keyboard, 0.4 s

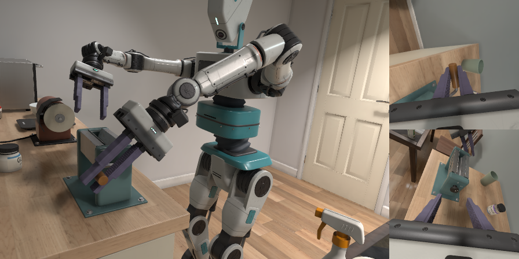R -301 184 853, 21 67 -71, -77 -34 -54, 68. L -178 248 508, -62 66 -44, -54 -76 -38, 19. Camera 1266, 2 25 97, 100 -8 0

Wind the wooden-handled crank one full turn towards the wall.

L> d25 f52 w18 i6 l9 x19
